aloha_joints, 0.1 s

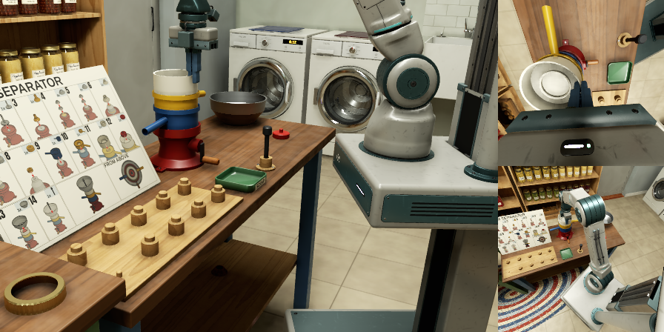R joints 8 25 -18 99 8 59 89, 508 -189 229, -1 -1 -100, -89 46 0, 1. Torso joints 438. Base. Camera 452 1053 451, -7 -94 -34, -100 6 3
[0.133, 0.434, -0.323, 1.726, 0.137, 1.024, 1.549, 0.01, 0.438, 0.000, 0.000, 0.000]

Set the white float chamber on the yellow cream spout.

[0.133, 0.438, -0.322, 1.735, 0.139, 1.009, 1.547, 0.00, 0.438, 0.000, 0.000, 0.000]
